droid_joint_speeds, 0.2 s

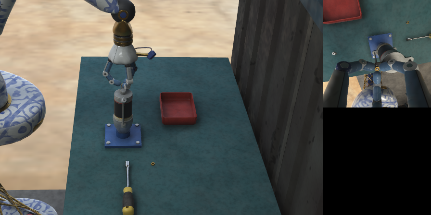R joints -30 20 -7 101 -4 58 129, 477 165 179, 5 -9 -100, -24 -97 7, 13, tips 0 -14 132, 12 8 132, -13 7 133. Torso joints 524. Base. Camera 1089 -1169 1113, -28 77 -57, 93 36 4

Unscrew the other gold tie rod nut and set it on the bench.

[0.00, 0.00, 0.00, 0.00, 0.00, 0.00, 0.00, 0.95, 0.000, 0.016, 0.000, -0.015, -0.013, 0.000, 0.014, -0.007, 0.000, 0.000, 0.000, 0.000, 0.00]
